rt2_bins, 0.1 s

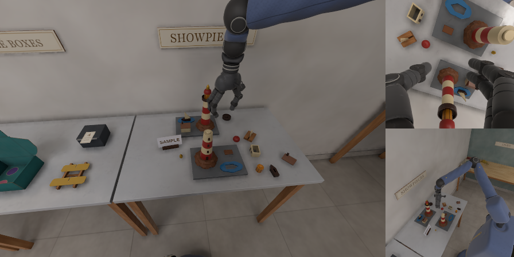R 698 -113 243, -2 0 -100, -46 89 1, 72, tips 0 -48 177, 15 47 178, -15 46 178. Base. Camera 139 -1 650, 72 4 -69, 5 -100 0

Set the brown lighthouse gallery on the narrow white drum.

0 144 122 120 128 128 136 133 128 128 128 128 128 128 128 128 128 128 128 128
